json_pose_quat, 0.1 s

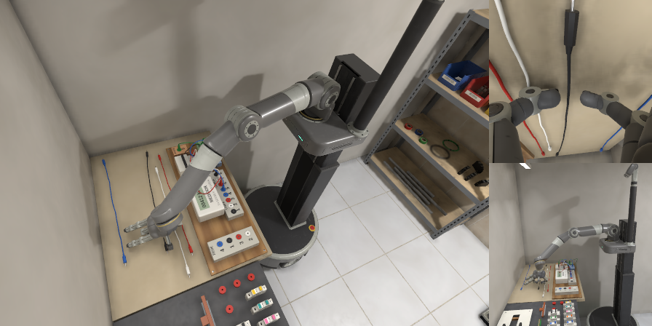R 781 114 877, 12 -34 -93, 99 0 12, 25, tips 0 -25 158, 30 125 157, 0 23 160, -30 123 158. Base. Camera 774 674 1952, -34 -55 -76, -91 41 11
{"arm": {"position": [0.781, 0.114, 0.877], "rotation": [0.167, 0.701, 0.689, -0.080], "gripper": 0.025, "thumb": [0.000, -0.025, 0.158], "index": [0.030, 0.125, 0.157], "middle": [0.000, 0.023, 0.160], "ring": [-0.030, 0.123, 0.158]}, "base": [0.000, 0.000, 0.000]}

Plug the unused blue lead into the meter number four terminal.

{"arm": {"position": [0.781, 0.115, 0.878], "index": [0.030, 0.124, 0.157], "middle": [0.000, 0.024, 0.160], "ring": [-0.030, 0.125, 0.157]}}
